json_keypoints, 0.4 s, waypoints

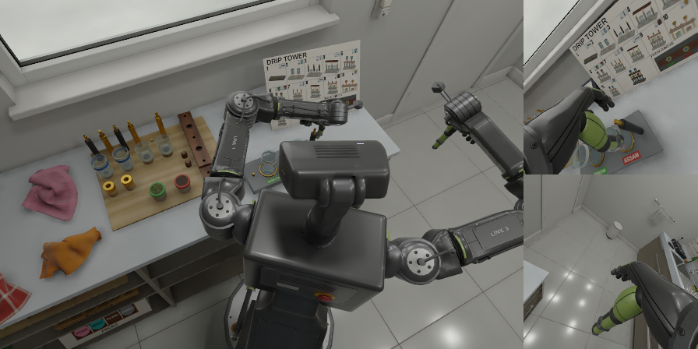R 489 -374 1134, -1 1 -100, 58 -82 -1, 96, tips 15 -12 123, 21 106 124, 4 106 125, -13 107 122, -28 104 102. L 557 44 983, 1 0 -100, -77 -64 -1, 57, tips 14 -11 125, 24 -83 125, 6 -83 125, -10 -40 61, -21 -40 55. Base. Camera -262 68 1941, 51 10 -85, 23 -97 3
{"right": {"points": [489.7, -374.4, 1254.0, 455.6, -326.2, 1134.5, 522.5, -421.0, 1133.5], "thumb": [15.0, -12.0, 123.1], "index": [21.1, 105.6, 124.2], "middle": [4.0, 106.3, 125.3], "ring": [-12.5, 106.7, 121.6], "little": [-28.2, 104.4, 102.2]}, "left": {"points": [556.4, 43.4, 1103.0, 527.7, 19.0, 982.7, 586.9, 68.8, 983.3], "thumb": [14.5, -10.5, 124.5], "index": [23.8, -82.8, 125.2], "middle": [6.3, -83.1, 125.4], "ring": [-9.8, -40.2, 61.1], "little": [-21.4, -39.6, 55.4]}, "base": [0.0, 0.0, 0.000]}

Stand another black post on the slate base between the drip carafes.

{"right": {"points": [489.7, -374.0, 1254.1, 455.6, -326.0, 1134.5, 522.5, -420.7, 1133.6]}, "left": {"points": [536.0, 131.2, 1129.3, 508.3, 105.0, 1008.9, 566.1, 158.6, 1009.7], "thumb": [14.6, -10.0, 124.5], "index": [24.0, -83.4, 125.3], "middle": [6.2, -84.4, 125.2], "ring": [-9.8, -40.2, 64.0], "little": [-21.4, -39.6, 57.4]}, "base": [0.0, -0.2, 0.000]}
